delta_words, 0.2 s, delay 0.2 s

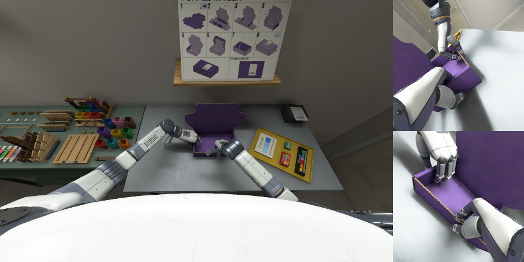R 127 720 302, 3 99 -17, -17 17 97, 0, tips 18 37 125, 23 50 125, 5 48 122, -12 45 121, -28 49 109. L -18 729 360, 21 98 -2, -98 21 6, 3, tips 16 -40 123, 20 -58 125, 4 -58 124, -12 -58 120, -29 -58 109. Base. Head 0 57. Camera 1548, 0 84 54, 100 0 0

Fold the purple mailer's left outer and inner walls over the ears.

R right 3 down 4 away 1 tipaway 0 open 1t501532484i497483492m500497499r500498499l500500500 L right 1 up 1 away 2 tipaway 0 close 3t500469484i500516493m501508496r500503499l502502500 B500500500
